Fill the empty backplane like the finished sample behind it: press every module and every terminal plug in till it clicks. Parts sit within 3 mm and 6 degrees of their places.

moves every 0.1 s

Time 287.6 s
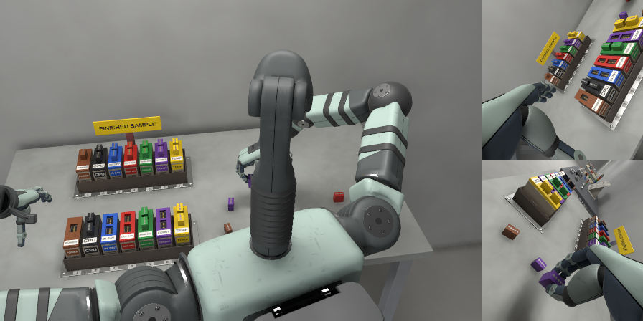C540 R504727502500600501400500501011t513524604i520548605m505549605r491535548e580643471 L386699435500600500488500401081t513527593i518395593m504394595r489394591e392656346

R447485471500496501500
R448485471500495500500e462493504
R448484471500495500500e460494502
R447485472500496501500e458495500
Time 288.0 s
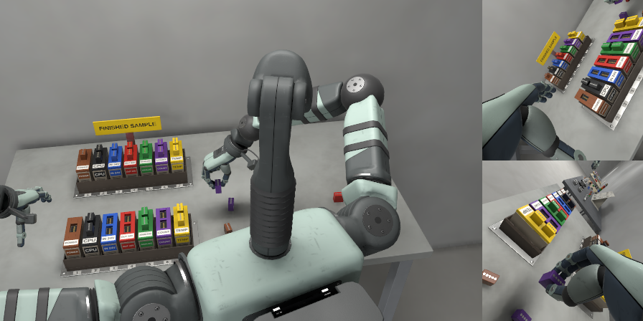C540 R482721490501600501400501495011t513524604i520548605m505549605r491535548e565639473 L386699435500600500488500401081t513527593i518395593m504394595r489394591e392656346

R447486472500496501500e456495497
R448488471500495501500e454498495
R449495471500495500500e453503494
R452503473500496500500
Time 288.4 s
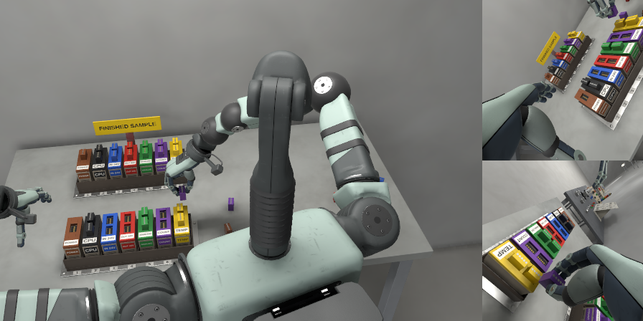C540 R459717478501600501401501488011t513524604i520548605m505549605r491535548e546638470 L386699435500600500488500401081t513527593i518395593m504394595r489394591e392657346

R466513481500497501500
R482518489
R495513496
hold
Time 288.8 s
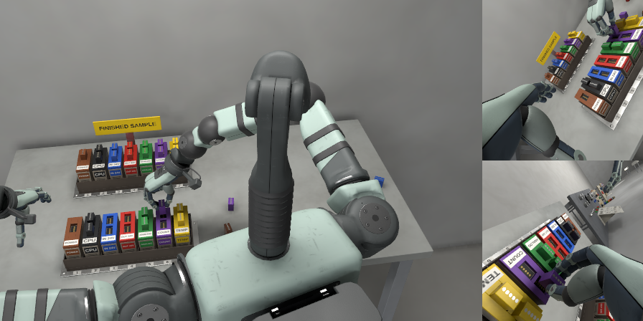C540 R449723473500600500401500485011t513524604i520548605m505549605r491535548e536642469 L386699435500600500488500401081t513527593i518395593m504394595r489394591e392656346

R502500500
hold
hold
hold
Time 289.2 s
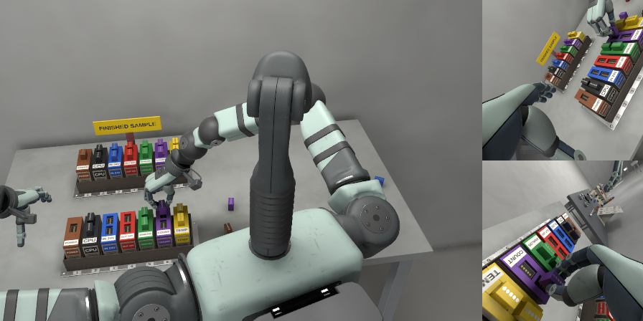C540 R449723473500600501401500486011t513524604i520548605m505549605r491535548e536643470 L386699435500600500488500401081t513527593i518395593m504394595r489394591e392656346

hold
hold
hold
R502502500500502500500
R501505500500505501500
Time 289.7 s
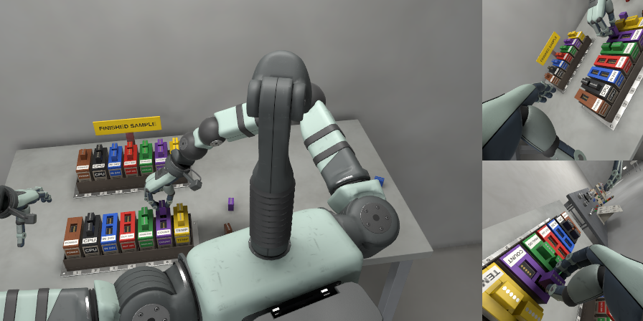C540 R449724473500600500401500487011t513524604i520548605m505549605r491535548e536643470 L386699435500600500488500401081t513527593i518395593m504394595r489394591e392656346

R501507500
R502507500
R502507500501500500500
R501506499
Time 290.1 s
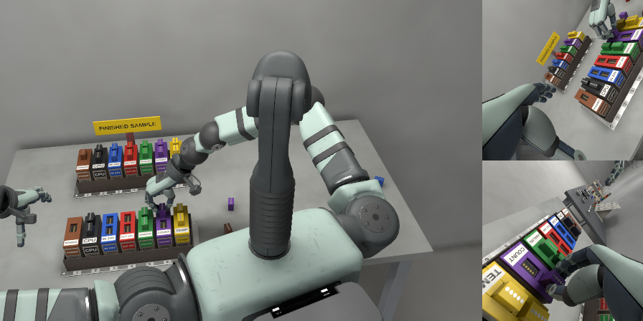C540 R449727473499600501401499490011t513525604i520548605m505549605r491535548e535644470 L386699435500600500488500401081t513527593i518395593m504394595r489394591e392656346

R502504499
hold
hold
R502504500t500516495i498492497m500493497r500501500
